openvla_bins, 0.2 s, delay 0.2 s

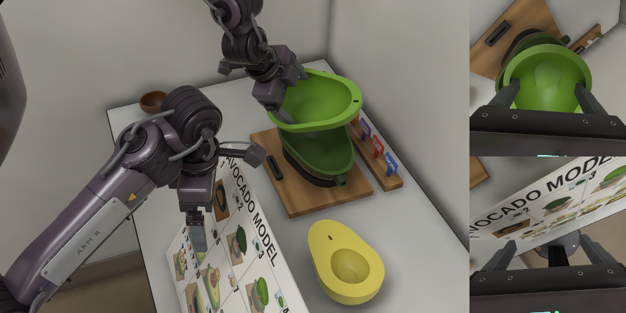R -49 92 910, 4 70 71, -5 71 -70, 110. L 127 -121 1179, 52 38 76, 29 -92 26, 94. Base. Camera 955, -5 -70 -71

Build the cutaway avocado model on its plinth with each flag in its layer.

128 128 128 128 128 128 255 137 127 133 125 136 178 255 128 128 128
